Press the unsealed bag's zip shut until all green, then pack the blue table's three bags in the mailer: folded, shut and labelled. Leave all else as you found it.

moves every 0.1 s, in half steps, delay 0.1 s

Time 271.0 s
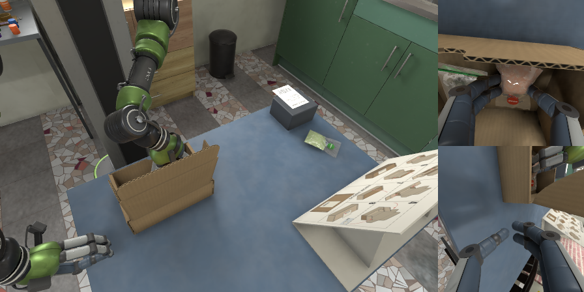C550 R443641291569562538552421533005t500489645i512510646m488510646e385562352 L473655347510598484586500552037t500531645i512476646m488478646e460570428

hold
Lt500495499i500503500
Li500504500m500504499
hold
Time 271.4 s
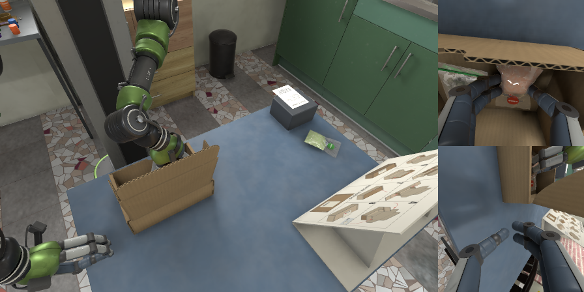C550 R443641292569562538552421533005t500489645i512510646m488510646e385562352 L473655347510598483586500552038t500532645i512476646m488479647e460570428

Lt500495499
hold
hold
Lt500495499
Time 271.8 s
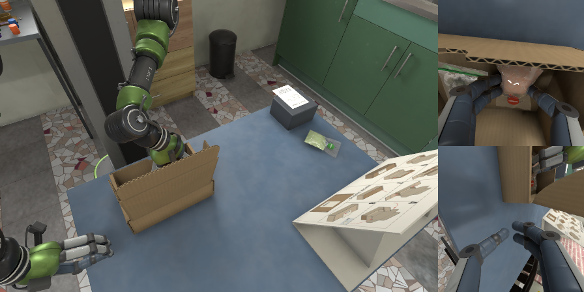C550 R443641291569562538552421533005t500489645i512510646m488510646e385562352 L473655347510598483586500552037t500531645i512476646m488479646e460570428

hold
hold
hold
hold
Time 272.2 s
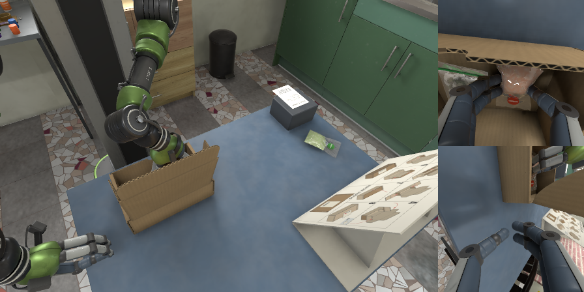C550 R443641292569562538552421533005t500489645i512510646m488510646e385562352 L473655347510598483586500552036t500531645i512476646m488479646e460570428

Lt500498500i500499500m500498500
Lt500504500i500492500m500490500
Lt500507500i500487500m500485500
Lt500506500i500487501m500486500
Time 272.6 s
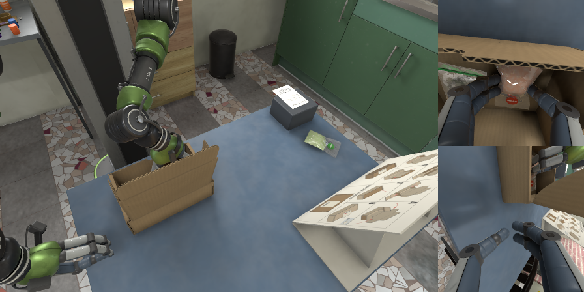C550 R443641292569562538552421533005t500489645i512510646m488510646e385562352 L473655347510598483586500552044t500534645i512473646m488474646e460570428

Lt500504500i500488501
Li500489501m500496500
Li500489501m500499500
hold
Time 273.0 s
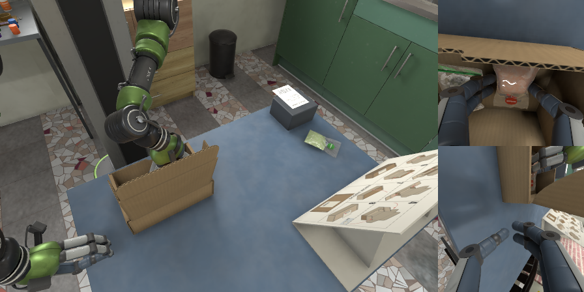C550 R442641291569562538552421533005t500489645i512510646m488510646e385562352 L473655347510598483586500552057t500538645i512465645m488463646e460570428

L500498502i500491502
L500490502
L501468504
L499442506i500497501
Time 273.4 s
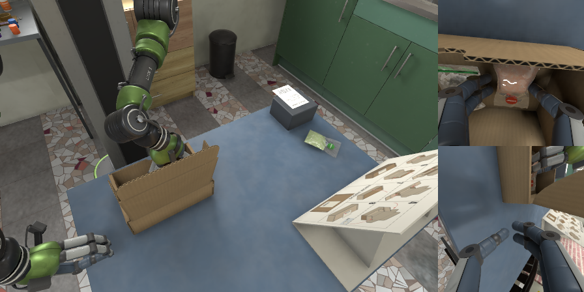C550 R443641291569562538552421533005t500489645i512510646m488510646e385562352 L473654347510598484586500552062t500539645i512458647m488463646e460570428

L498410512t500494500i500505500m500505500
L500390526t500490499i500509499m500507499
L516386546502506502500t500497500i500504499m500501500
L538400569507510503500t500509501i500495500m500490501
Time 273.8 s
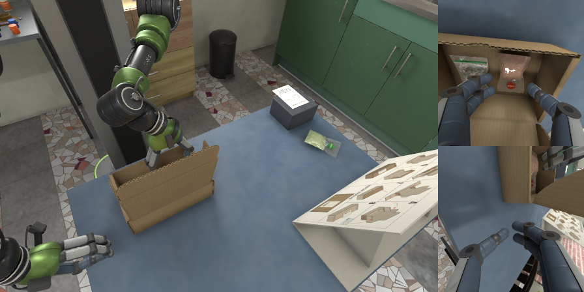C550 R443641291569562538552421533005t500489645i512510646m488510646e385562352 L473640349510598483586500552051t500533645i512462647m488467646e460572433

L570428592509518505500t500517501i500488500m500484501
L597454608511520504500
L621476610511514504500
L638490601511504504500
